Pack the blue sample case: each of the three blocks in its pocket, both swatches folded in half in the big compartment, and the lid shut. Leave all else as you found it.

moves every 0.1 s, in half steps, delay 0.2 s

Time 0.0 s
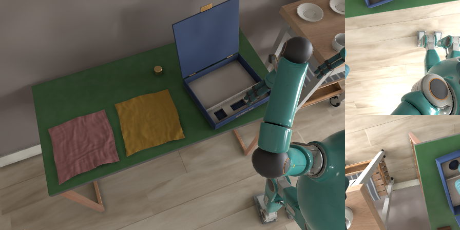C563 R651709403500600499402500482126t500425646i512574647m488574647e722674407 L576693367500600500598500518126t500575645i512426647m488426647e561673304

hold
R500494500e494508511 L500494500
R501480498e485518524 L500480497e504482495
R500466497e477514527 L501464496502500501500e504468495
R500452497503500500500e473502519 L502452497e501458498
R500444497e477486510 L501446498e500454500
R501452498e490472500 L498452499e497456500
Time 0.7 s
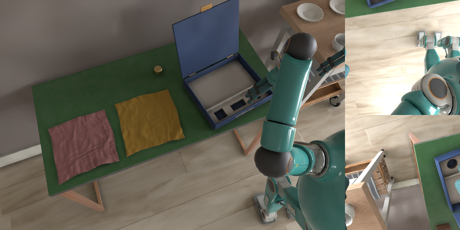C563 R651703403500600500402500482126t500425646i512574647m488574647e720676411 L577687366499600501598501517126t500575645i512426647m488426647e562669303

R500460500e499464494 L500460500501500498500e493460500
R500460500e502458491 L500460500e492460501
R499462502e502460491 L499462502500500500500e490460503
R499474504498500499500e504468495 L499474504e488462503
R499492504497500500500e504484501 L500490507497500500500e489474504
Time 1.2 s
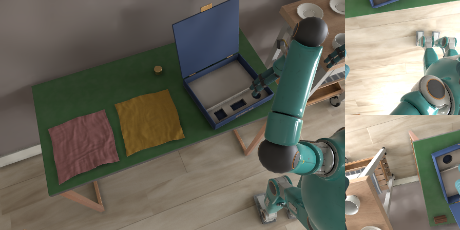C563 R652690402500600501402500482126t500425646i512574647m488574647e717668411 L576674366500600502598500518126t500575645i512426647m488426647e561657303

R499504504
hold
hold
hold
hold
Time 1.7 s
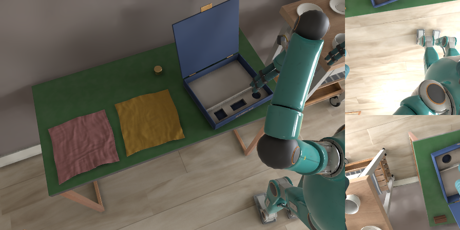C563 R651688403500600499402500482126t500425646i512574647m488574647e717664410 L576672367499600500598501518126t500575645i512426647m488426647e559651304

L500500500 B501501504
B503502511
B506503521
B509504531
B511506540
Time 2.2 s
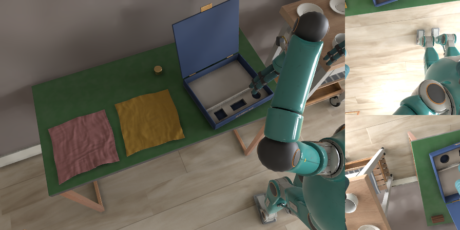C563 R649688403500600500402500480126t500425646i512574647m488574647e716664411 L575672365499600500598501520126t500575645i512426647m488426647e559651303

B513507547
B515509554
B517510562
B519511568
B520512572
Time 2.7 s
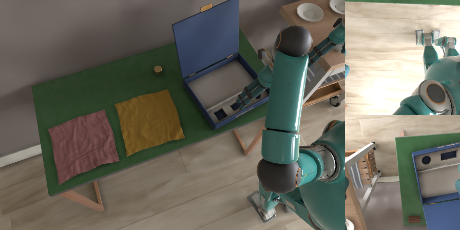C563 R625688403500600500408500461126t500425646i512574647m488574647e688664425 L560672351499600500592500539126t500575645i512426647m488426647e557651286

B521512575
B521512578
B521513579
B522514580
B522513580
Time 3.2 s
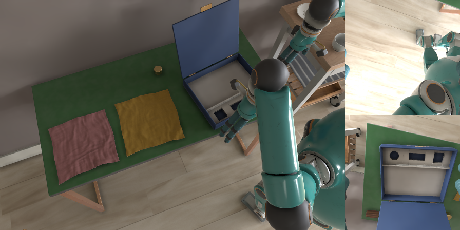C563 R592688396500600499423500436126t500425646i512574647m488574647e645664434 L544672327499600500577500564126t500575645i512426647m488426647e560651264

B521512578
B520512574
R503498500500500500500 B519511569
B518511564
B516509558
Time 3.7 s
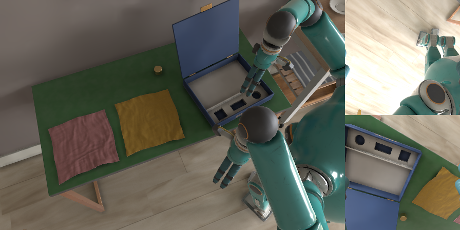C563 R562688378500600500445500417126t500425646i512574647m488574647e602664431 L536672299499600500555500583126t500575645i512426647m488426647e569651243

B514508551
B512507543
B509505534
B507504526
B505502517
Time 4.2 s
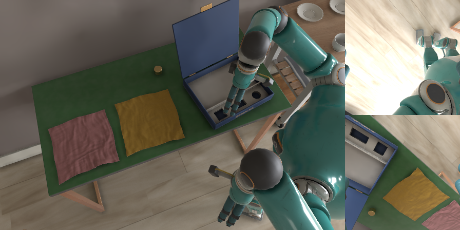C563 R547688364500600500460500408126t500425646i512574647m488574647e579664423 L535672281499600500540500592126t500575645i512426647m488426647e577651233

hold
hold
hold
hold
hold
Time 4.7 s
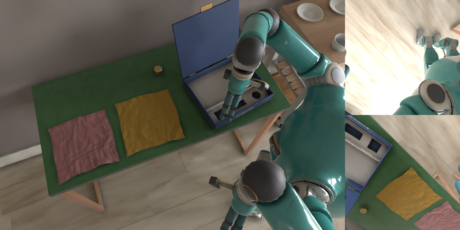C563 R544688360500600500464500407126t500425646i512574647m488574647e572664420 L536672277499600500537501593126t500575645i512426647m488426647e580651230

hold
hold
hold
R510506523500502500500t500507500i500493500m500493500e519490527
R521512549500506500500t500512500i500488500m500488500e543480555
R536520578500510500500t500511500i500489500m500489500e572472580
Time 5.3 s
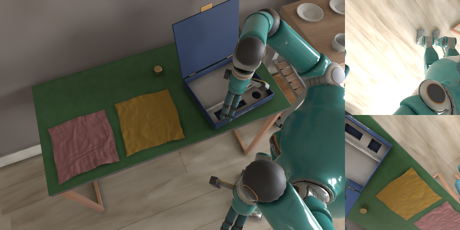C563 R544688361500600500464500407126t500425646i512573647m488573647e574663422 L536672277499600500537501593126t500575645i512426647m488426647e580651230

R546526598500512500500t500509499i500491499m500491499e593474593
R552528607500512500500i500496500m500496500e595496597
R552528610498512499500t500500501i500501500m500501500e587518591
R551532611498514499500t500504502i500493501m500493501
R551530611500514500500t500499500i500498500m500498500
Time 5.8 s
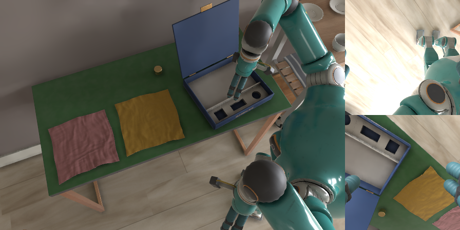C563 R554694382500600500456500410102t500440645i512559647m488559647e592659442 L536672277499600500537500593126t500575645i512426647m488426647e580651230

R551530611501514498500t500504500i500496500m500496500
R551528611501514498500t500515500i500490500m500490500
R551530611501514498500t500503500i500498500m500498500
R553530613501514498500t500496499i500504500m500504500
R552530610500512500500i500507499m500507499
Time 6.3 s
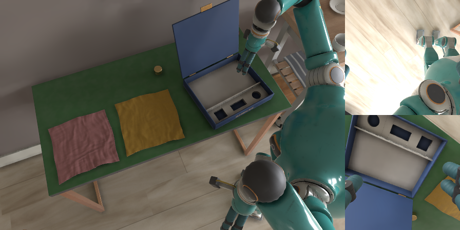C563 R568702413500600499444499417092t500445647i512554647m488554647e617670463 L536672277500600500536500593126t500575645i512426647m488426647e580651230

R552530610502512501500
R551530611503514500500
R551530611501514498500
R551530611501514498500
R552530610501514498500
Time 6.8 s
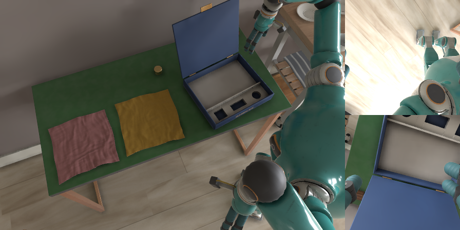C563 R583711447500600499433499426099t500441646i512557646m488557646e652681468 L536672277499600500536500593126t500575645i512426647m488426647e580651230

R549530610500514500500e559516485
R547532611502514501500
R539540610502514501500
R529548610503516500500
R513558608503516500500
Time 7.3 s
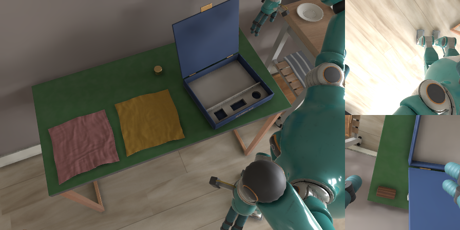C563 R596720477500600499424499435099t500441646i512557646m488557646e667685464 L536672277500600500536500593126t500575645i512426647m488426647e580651230

R497568603501516498500
R477576593500518500500
R459584584502518501500
R441588571504516501500
R428588558503514500500
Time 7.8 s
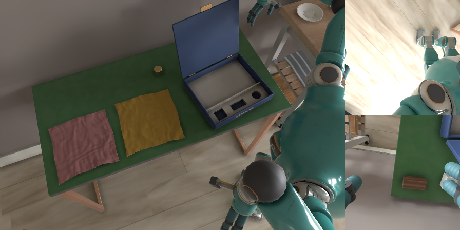C563 R598736503500600499415500447099t500441646i512557646m488557646e662685466 L536672277499600500537500593126t500575645i512426647m488426647e580651230

R421588545502514501500
R419584537502514501500e404528515
R433566525502510501500
R451544515502506501500
R475526506502504501500
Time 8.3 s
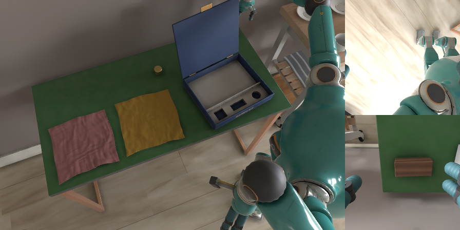C563 R579761519501600499408500460099t500441646i512557646m488557646e634692472 L536672277499600500537501593126t500575645i512426647m488426647e580651230

hold
hold
hold
R498516499
R501534498500498500500
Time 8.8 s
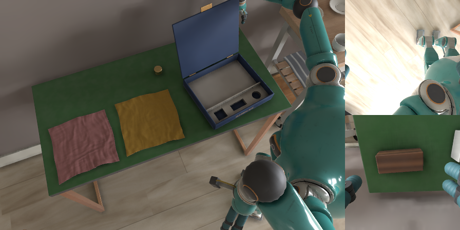C563 R574766521500600500407500462099t500441646i512557646m488557646e630694472 L536672277499600500537501593126t500575645i512426647m488426647e580651230

R504544498
R504546498500498500500
R503544500500498500500
R503536500500498500500
R501520498
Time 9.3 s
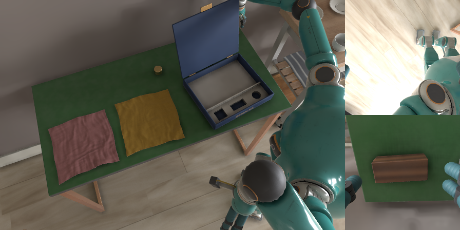C563 R575774520500600500408500461099t500441646i512557646m488557646e630697473 L536672277500600500537501593126t500575645i512426647m488426647e580651230

hold
R500500500
hold
R500502500
R502504501
R502506501
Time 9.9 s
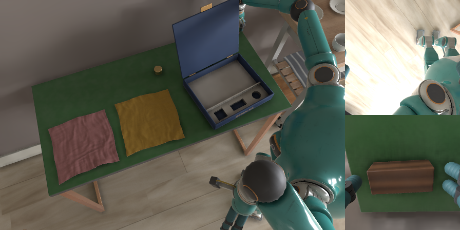C563 R575780520500600500408500460099t500441646i512557646m488557646e629699473 L536672277499600500537501593126t500575645i512426647m488426647e580651230

R500504503
hold
R500500500
hold
Rt500505500i500495500m500495500
Rt500506500i500494500m500494500
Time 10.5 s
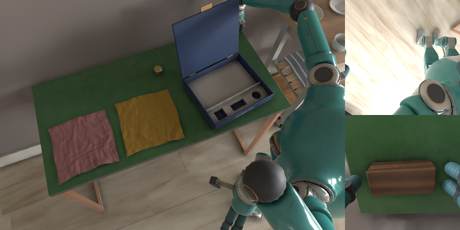C563 R576780520500600500408500460099t500441646i512557646m488557646e629699473 L536672277499600500537501593126t500575645i512426647m488426647e580651230

Ri500494500m500494500
Ri500494500m500494500
Ri500494500m500494500
Rt500502500i500494500m500494500
Rt500503500i500494501m500494501
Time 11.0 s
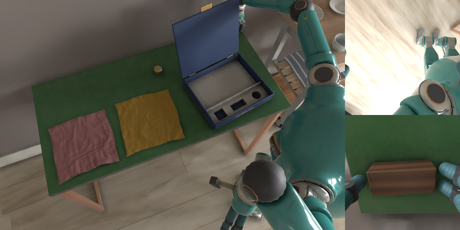C563 R576780520500600500408500460085t500447646i512549646m488549646e629699473 L536672277499600500537501593126t500575645i512426647m488426647e580651230

Rt500504500i500494501m500494501
Rt500504500i500495500m500495500
Rt500504500i500495500m500495500
Rt500501500i500495500m500495500
Rt500506500
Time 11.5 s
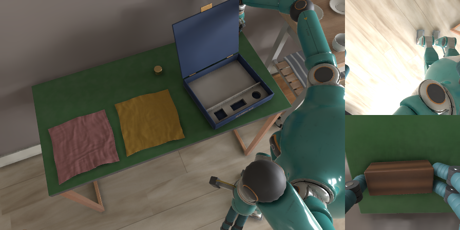C563 R576780520500600500408500460074t500451646i512542647m488542647e629699473 L536672277500600500537501593126t500575645i512426647m488426647e580651230

Rt500520498i500487498m500487498
Rt500533495i500478496m500478496
R500496500t500535493i500475495m500475495
R500476500t500536492i500472494m500472494
R503448500
R513420492
R530404483500498500500
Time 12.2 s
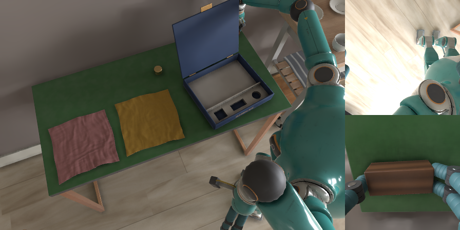C563 R576777521500600500408500460069t500454645i512540647m488540647e630697473 L536672277500600500537501593126t500575645i512426647m488426647e580651230

R562428464
R591466446500498500500
R597488425499496502500
R588498411e615478461
R572502399498498499500
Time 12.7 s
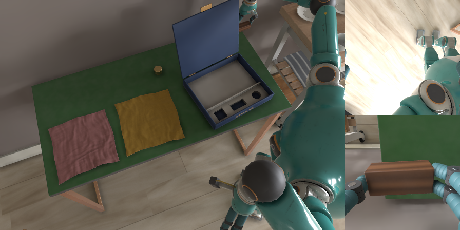C563 R591760511500600501409500459069t500454645i512540647m488540647e656687468 L536672277500600500537501593126t500575645i512426647m488426647e580651230

R558502391498496499500
R538502383
R515502378497496500500e546496472
R483500380e513502492
R458500383498498499500e480502513
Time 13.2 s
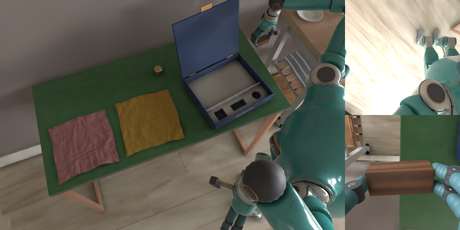C563 R607760482500600501410500456069t500454645i512540647m488540647e677684458 L536672277499600500537501593126t500575645i512426647m488426647e580651230

R442502388498496499500e454504528
R434500392e434506538
R431498392499498502500
R431498392500496500500
R433500394
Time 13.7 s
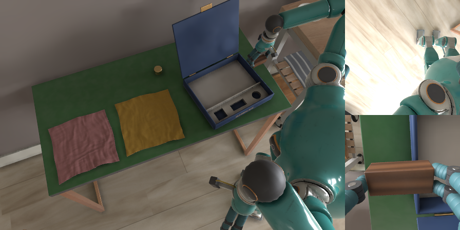C563 R594759451500600501412500453069t500454645i512540647m488540647e664685465 L536672277499600500537501593126t500575645i512426647m488426647e580651230

R433498394499498502500
R433498394499498502500
R437502397e357504500
R448518416497498500500e378506488
R461536438e407520487
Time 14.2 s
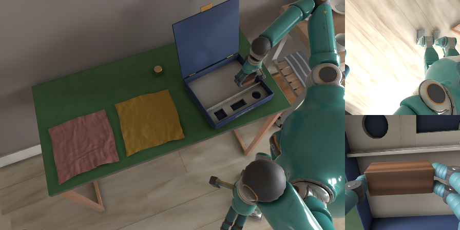C563 R576759421500600501413500450069t500454645i512540647m488540647e627687471 L536672277499600499537501593126t500575645i512426647m488426647e580651230

R479548469e443526492
R493546490
R498528499
R500510500
R500500500502498501500
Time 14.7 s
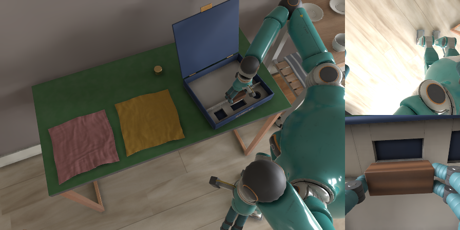C563 R570769410500600500414500450069t500454645i512540647m488540647e612692469 L536672277499600500537501593126t500575645i512426647m488426647e580651230

hold
R500500500500500500500
R501500498
R507506488500502500500
R514512478
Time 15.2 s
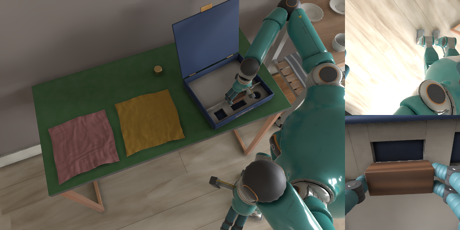C563 R570770410499600500414500449069t500454645i512540647m488540647e612693469 L536672277500600500536501593126t500575645i512426647m488426647e580651230

R516518479500502500500
R512520484
R506514492
hold
R500500500
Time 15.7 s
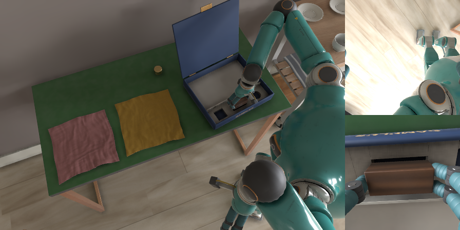C563 R573774405499600500413500450069t500454645i512540647m488540647e608695468 L536672277500600500537501593126t500575645i512426647m488426647e580651230

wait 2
R500502500503502500500
R500504500
R498506499
R500510500
R500512500
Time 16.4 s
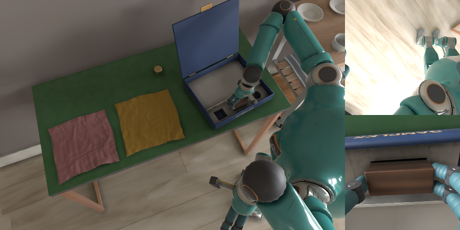C563 R573775405500600501413500451069t500454645i512540647m488540647e607696468 L536672277499600500537501593126t500575645i512426647m488426647e580651230

R500512500
R500510500
R500510500501500498500
R500512500
R500500500500500500500
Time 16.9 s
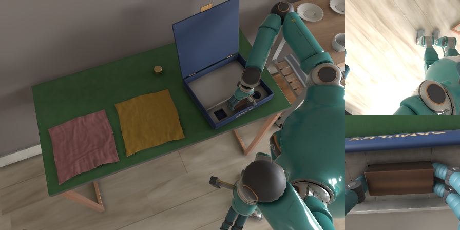C563 R573777405500600501413500451069t500454645i512540647m488540647e607697468 L536672277499600500537501593126t500575645i512426647m488426647e580651230

hold
hold
hold
hold
hold
Rt500534493i500474494m500473494 L500504500t500499500i500501500m500501500
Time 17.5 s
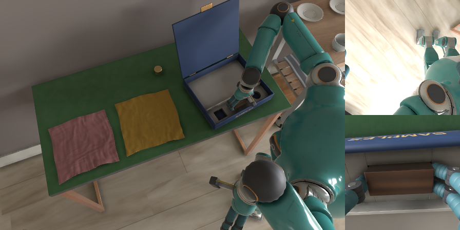C563 R573778405500600502413501451069t500454645i512540646m488540647e606698468 L536672277500600500537501593126t500575645i512426647m488426647e580651230

Rt500517498i500487498m500487498 L495524496500498500500t500491500i500509500m500509500
Rt500499500i500500501m500500501 L492548491500496500500t500488500i500512500m500512500
R500500500t500498500i500501500m500501500 L488578486500492500500t500489500i500511500m500511500
R500496500t500498500i500503500m500503500 L483602482500490500500t500492500i500511500m500511500e471564448
R500474500t500497500i500504500m500504500 L480614483500490500500t500493500i500511500m500511500e476566452
R500448500t500496500i500508500m500507500 L482614484500490500500t500494500i500511500m500511500e507540468
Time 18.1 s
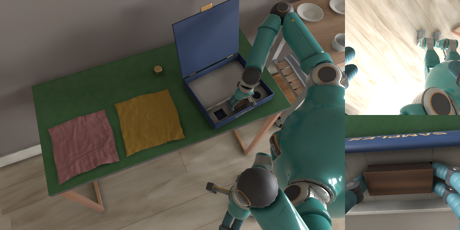C563 R573778405500600501413501451074t500451645i512542647m488542647e607698468 L534686275500600500532501595106t500563646i512439647m488439647e575661221

R504420511500502500500t500498500i500506500 L483616482500490500500t500494500i500511500m500511500e532514481
R513404525497506500500t500501501 L484616481500488500500t500494500i500511500m500511500
R523426545493522502500 L481618486500488500500t500493500i500504500m500504500
R532462564488538503500t500502500 L474618495500488500500t500492500i500504500m500504500
R535486579484546505500 L460604520500486500500t500491500i500503500m500503500
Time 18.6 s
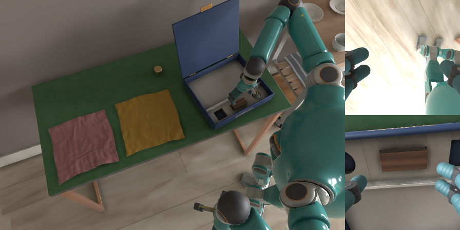C563 R574759409499600500411499455083t500449646i512549647m488549647e621687470 L528718270500600500523500597080t500553646i512455647m488455647e579667216

R539496587485548506500 L449586547500486500500t500500499
R537500583486544505500 L445558566500488500500t500491499i500511499m500511499
R535500577488538503500 L446534575502490501500t500498500i500501500m500501500
R534500574489538504500 L445518579500490503500t500497500e374614540
R540500580488542506500 L444514588499490502500i500496500m500496500e381594568
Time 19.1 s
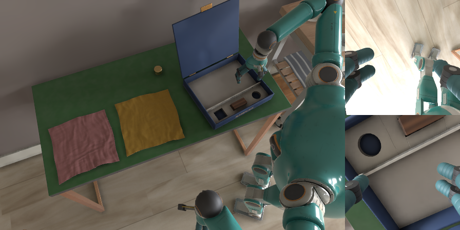C563 R584756430492599488400491496082t500450645i512549647m488549647e658685467 L516741280501600500511500599063t500543645i512462647m488462647e551686217

R542500590485546506500e584498458 L446510587499492502500
R543500593484548505500e573502460 L460510570500494500500
R541500589485548506500e558502463 L473506545500496500500
R539500587486546505500e543500470 L488502519
R534500588486546505500
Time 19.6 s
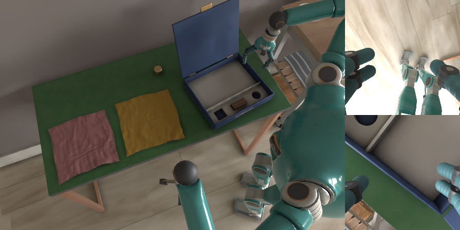C563 R594756454480596481408489538082t500450645i512549647m488549647e680683456 L503744301501600500503500600066t500542646i512459647m488459647e528704234

R524502588485548506500
R512504594486546505500
R499506604489540504500
R483508615489534504500
R467510620492530504500
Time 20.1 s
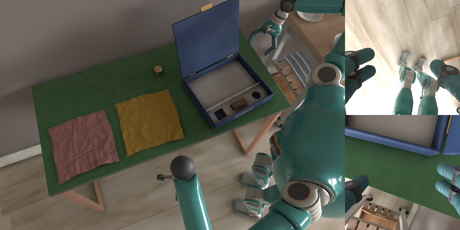C563 R600756479467592480434493575082t500450645i512549647m488549647e681684455 L502744302500600500503500600066t500542646i512459647m488459647e528704235

R449514614492528504500
R431516604492530504500
R417518583493528502500
R408522548496518502500
R402524514499508502500
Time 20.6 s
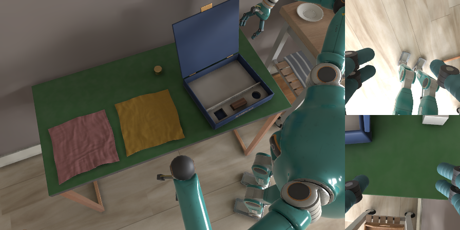C563 R589759507459589481456498590082t500450645i512549647m488549647e663687466 L502744302500600500503500600066t500542646i512459647m488459647e528704235

R404522485 L500500500
R413520472e448504506
R430516470
R450510477
R478506489
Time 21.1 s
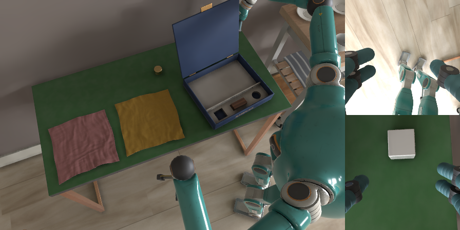C563 R562766509456588483464500593082t500450645i512549647m488549647e640691472 L502744302500600500503500600066t500542646i512459647m488459647e528704235

hold
hold
R491516498t500504500i500495500m500496500
R482534497
R479542494t500504500i500495500m500496500
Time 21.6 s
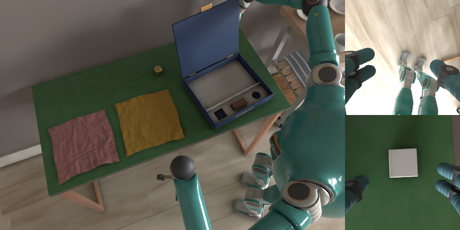C563 R557767507456588483464500593082t500450645i512549647m488549647e637692472 L502744302500600500503500600066t500542646i512459647m488459647e528704235

R479544494i500496500m500496500
R479542494t500502500
R481534496t500502500
R490520497t500504500i500496500m500496500
Rt500501500i500499500m500500499
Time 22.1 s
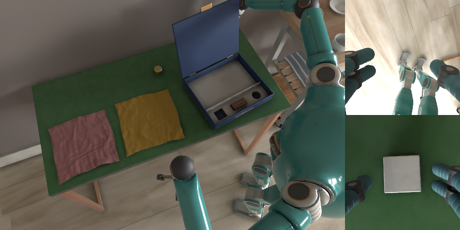C563 R552778506456588483464500593071t500455645i512543647m488544647e631696473 L502744302500600500503500600066t500542646i512459647m488459647e528704235

Ri500501500m500500499
Rm500501500
Rt500504500i500496500m500496500
Rt500505500m500495500
Rt500505500i500495500m500495500
Rt500505500i500495500m500495500
